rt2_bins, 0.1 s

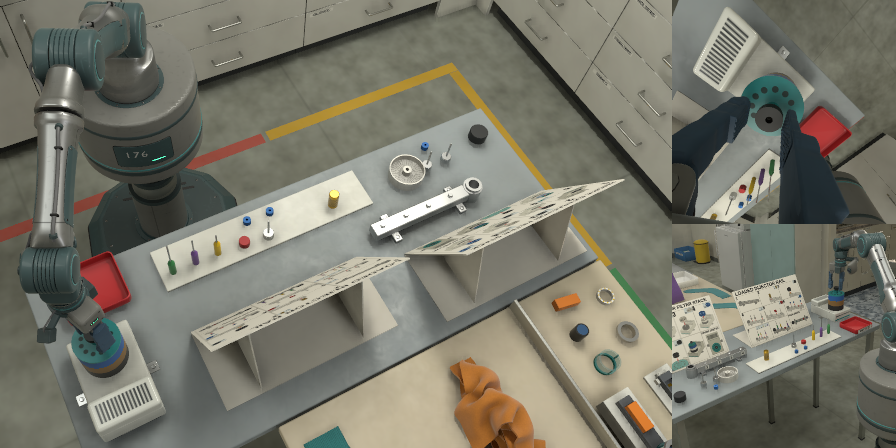R 707 -159 183, 0 0 -100, -81 -59 0, 43. Base. Camera 1268 51 1444, -46 22 -86, 28 96 9

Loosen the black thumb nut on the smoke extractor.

0 127 131 128 128 128 83 134 128 128 128
